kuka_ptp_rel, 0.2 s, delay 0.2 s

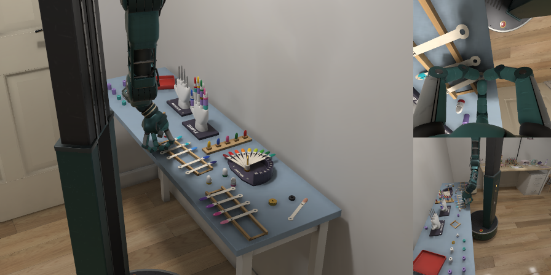R joints -113 14 54 -36 -89 -54, 19 320 791, 2 3 -100, -100 9 -2, 11, tips 0 -15 137, 11 6 136, -13 7 137. Torso joints 837. Base. Camera 444 -1397 1870, -12 85 -50, 99 13 -1

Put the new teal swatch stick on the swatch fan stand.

PTP_REL {A1 0.00, A2 -2.23, A3 9.10, A4 -0.28, A5 -5.55, A6 -4.06}
GRIP(7.8)
